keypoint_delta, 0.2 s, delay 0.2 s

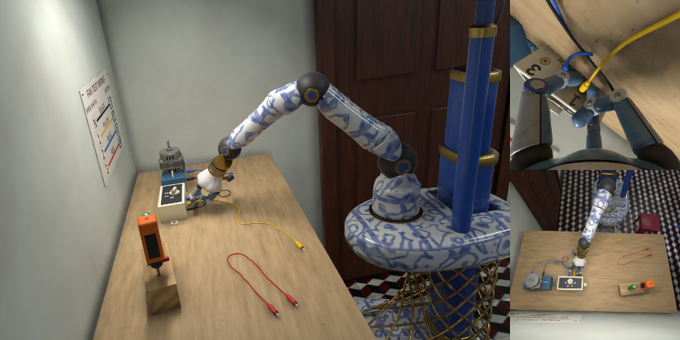R -264 636 1253, -56 82 15, 15 28 -95, 21, tips 0 -30 142, -18 -10 95, -5 -1 141. Base. Camera 664, -4 39 92, 100 10 0

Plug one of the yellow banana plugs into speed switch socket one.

R504501503500498503502501495t500500500i500500501m514503498 B500500500
